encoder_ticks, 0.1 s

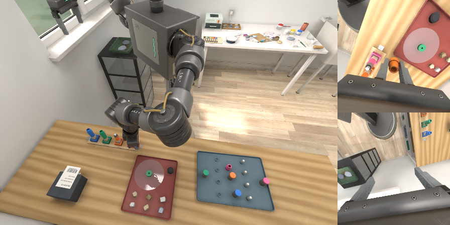R joints 158 25 -121 116 -74 54 -138, 391 -229 1351, 1 -9 -100, 79 61 -5, 110. L joints 90 42 -112 119 -71 -10 135, 431 281 936, 0 1 -100, 50 86 0, 27. Torso joints 825. Base. Camera 522 675 1646, -39 -50 -78, -78 63 -2
3848,2336,671,3371,1204,2662,472,110,3077,2522,777,3399,1238,1936,3586,27,825,0,0,2048

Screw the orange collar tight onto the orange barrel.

3848,2336,671,3371,1204,2662,472,110,3074,2425,805,3345,1228,1964,3668,0,825,0,0,2048
